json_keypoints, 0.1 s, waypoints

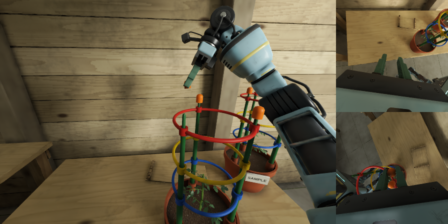R 490 -391 1257, 22 44 -87, 69 -70 -18, 21. L 466 110 1195, 34 -46 -82, -80 -59 0, 30. Base. Head -40 19. Camera 201 -60 1308, 72 -61 -33, -64 -77 0
{"right": {"points": [464.5, -444.2, 1362.1, 476.2, -377.2, 1261.2, 504.5, -405.7, 1253.7]}, "left": {"points": [424.9, 165.3, 1293.0, 445.7, 95.0, 1194.7, 486.2, 124.9, 1194.7]}, "base": [0.0, 0.0, 0.000], "head": [-0.698, 0.340]}

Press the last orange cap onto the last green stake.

{"right": {"points": [392.3, -362.1, 1367.6, 407.1, -294.5, 1269.0, 425.7, -305.0, 1267.0]}, "left": {"points": [424.5, 165.3, 1292.5, 445.4, 94.5, 1194.6, 485.7, 124.6, 1194.3]}, "head": [-0.695, 0.341]}
